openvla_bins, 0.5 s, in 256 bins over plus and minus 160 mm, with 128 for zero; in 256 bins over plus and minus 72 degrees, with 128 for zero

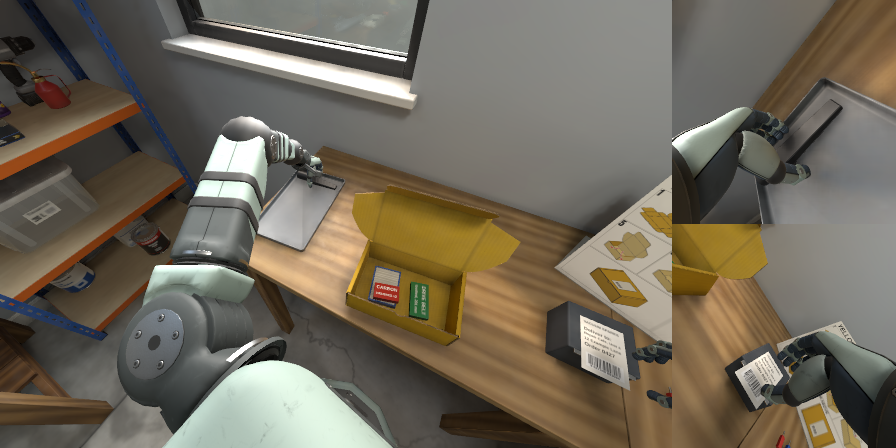R 493 238 391, 4 45 89, 20 -88 43, 40, tips 12 13 104, 17 66 105, 3 65 105, -11 66 102. L -76 -161 892, 0 61 79, -40 73 -56, 52, tips 12 -7 104, 18 -71 105, 3 -72 105, -11 -72 102. Base. Head 37 52. Camera 625, 0 -62 -78

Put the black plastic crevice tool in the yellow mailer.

128 128 128 128 128 128 125 128 128 128 128 128 128 128 128 128 128 128 128 128 129 130 128 128 128 132 128 122 128 128 133 128 128 134 128 128 134 128 128 128 128 128 128
